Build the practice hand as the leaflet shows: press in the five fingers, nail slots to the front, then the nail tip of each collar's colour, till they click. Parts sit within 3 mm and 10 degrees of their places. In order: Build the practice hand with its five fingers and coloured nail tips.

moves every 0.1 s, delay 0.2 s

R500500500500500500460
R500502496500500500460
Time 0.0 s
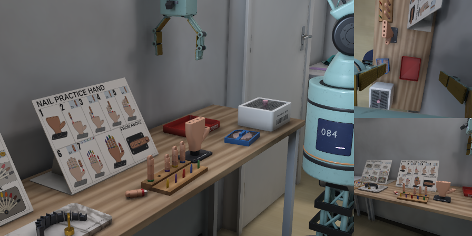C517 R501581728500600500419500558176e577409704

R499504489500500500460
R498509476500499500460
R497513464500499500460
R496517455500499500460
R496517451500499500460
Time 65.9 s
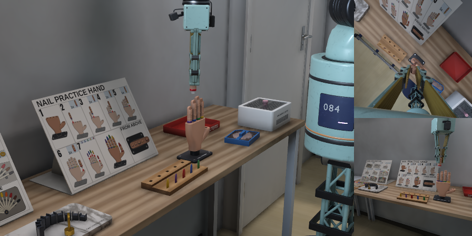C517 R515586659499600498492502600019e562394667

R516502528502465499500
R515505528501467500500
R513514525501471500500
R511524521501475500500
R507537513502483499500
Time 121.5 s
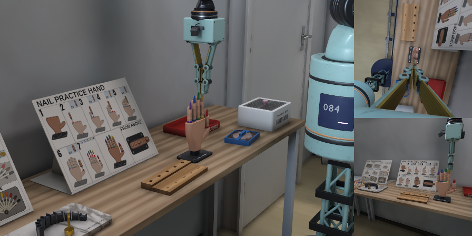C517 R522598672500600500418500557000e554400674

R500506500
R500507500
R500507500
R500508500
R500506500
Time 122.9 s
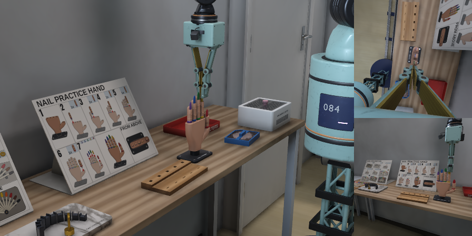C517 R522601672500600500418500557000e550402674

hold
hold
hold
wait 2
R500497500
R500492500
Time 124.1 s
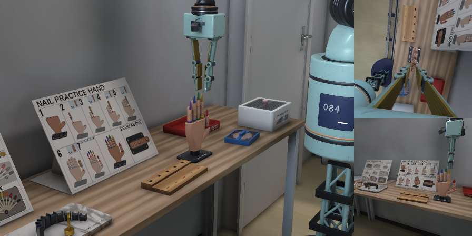C517 R522592672499600500418500557022e557397674

R500463500
R499473500
R500484500
R499493500
hold
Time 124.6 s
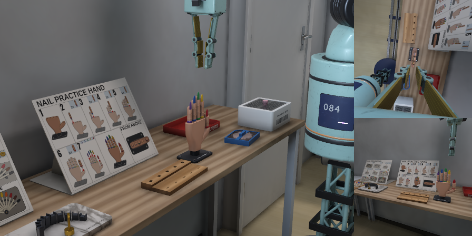C517 R523574672499600500418499557022e577385676

hold
hold
hold
hold
hold
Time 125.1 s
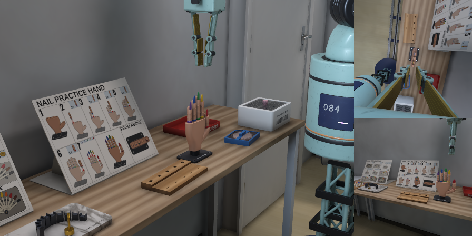C517 R522573672500600500418500557022e578384676

hold
hold
hold
hold
hold
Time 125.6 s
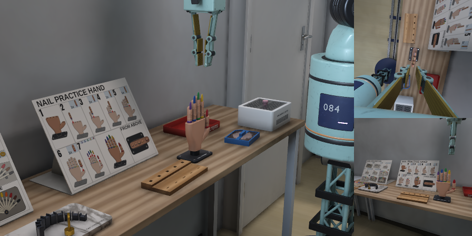C517 R522573672500600500418500557022e578384676

done
